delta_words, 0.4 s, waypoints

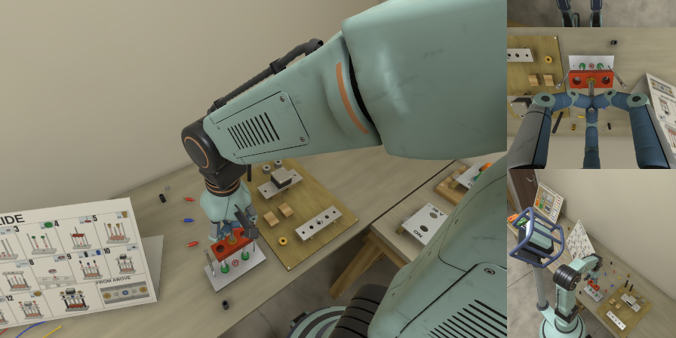R -52 476 260, 0 100 0, -100 0 -6, 2, tips 0 -9 132, 8 5 132, -7 5 132. Base. Camera 696, 0 74 67, 100 0 0

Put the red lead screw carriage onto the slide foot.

R right 1 down 47 open 7t500517486i479487478m520488479 B500500500
